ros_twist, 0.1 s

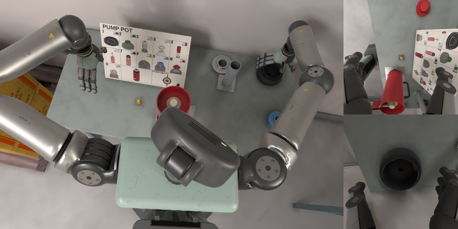R 632 -481 86, 0 0 -100, 17 99 0, 126, tips 0 -89 137, 23 87 138, 0 87 139, -23 87 138. L 447 325 334, 1 0 -100, 98 -22 1, 126, tips 0 87 137, 23 -86 139, 0 -86 139, -23 -86 139. Base. Camera 0 15 1225, 30 1 -95, 5 -100 0

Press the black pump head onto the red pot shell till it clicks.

right_twist: {linear: {x: -0.004, y: 0.001, z: -0.112}, angular: {x: 0.07, y: -0.02, z: 0.00}}
right_gripper: {position: 0.126}
right_thumb: {thumb_x: 0.000, thumb_y: 0.000, thumb_z: 0.000}
right_index: {index_x: 0.000, index_y: 0.000, index_z: 0.000}
right_middle: {middle_x: 0.000, middle_y: 0.000, middle_z: 0.000}
right_ring: {ring_x: 0.000, ring_y: 0.000, ring_z: 0.000}
left_twist: {linear: {x: 0.000, y: 0.000, z: 0.000}, angular: {x: 0.00, y: 0.00, z: 0.00}}
left_gripper: {position: 0.126}
left_thumb: {thumb_x: 0.000, thumb_y: 0.000, thumb_z: 0.000}
left_index: {index_x: 0.000, index_y: 0.000, index_z: 0.000}
left_middle: {middle_x: 0.000, middle_y: 0.000, middle_z: 0.000}
left_ring: {ring_x: 0.000, ring_y: 0.000, ring_z: 0.000}
cmd_vel: {linear: {x: 0.000, y: 0.000}, angular: {z: 0.00}}
